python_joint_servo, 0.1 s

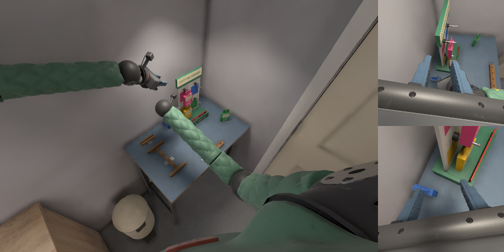R joints 20 13 -23 93 -12 -85 54, 852 -228 942, 51 -34 -79, -55 -84 1, 69. L joints 90 23 -106 100 50 -29 28, 828 -178 1208, 44 -65 -61, -89 -37 -25, 36. Torso joints 938. Base. Head -23 49. Camera 138 -31 1693, 60 -25 -76, -39 -92 0
right.servo_j([0.356, 0.223, -0.407, 1.631, -0.205, -1.490, 0.946])
right.gripper.move(0.069)
left.servo_j([1.575, 0.398, -1.849, 1.745, 0.871, -0.512, 0.495])
left.gripper.move(0.036)
torso.move(0.938)
base.move(0.000, 0.000, 0.000)
head.move(-0.396, 0.858)

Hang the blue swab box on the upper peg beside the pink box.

right.servo_j([0.384, 0.141, -0.417, 1.534, -0.345, -1.536, 1.091])
